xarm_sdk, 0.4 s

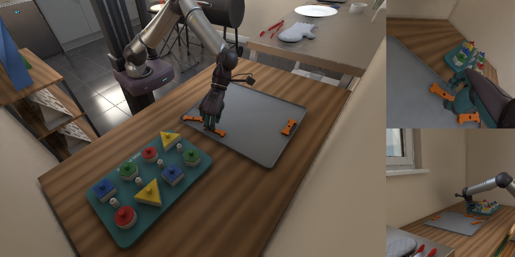R 633 12 44, 0 0 -100, 30 -95 0, 29, tips 15 25 124, 24 69 125, 6 68 125, -10 40 66, -21 39 59. Base. Camera 1000 -356 564, -56 41 -72, 64 77 -7
arm.set_servo_cartesian([633.3, 12.5, 44.4, 179.9, 0.1, 17.6])
arm.set_gripper_position(254)
arm.move_thumb(15.1, 25.0, 124.2)
arm.move_index(23.5, 68.9, 124.9)
arm.move_middle(6.0, 68.5, 125.0)
arm.move_ring(-9.9, 40.2, 65.6)
arm.move_little(-21.3, 39.0, 59.3)
base.move(0.0, 0.0, 0.0)

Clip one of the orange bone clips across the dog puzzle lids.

arm.set_servo_cartesian([635.2, 8.8, 22.4, 179.9, 0.1, 15.6])
arm.move_thumb(15.1, 25.6, 124.0)
arm.move_index(23.5, 68.7, 124.9)
arm.move_middle(6.0, 68.5, 124.9)
arm.move_ring(-9.9, 40.1, 65.6)
arm.move_little(-21.1, 39.1, 58.5)
base.move(-0.1, -0.1, 0.0)
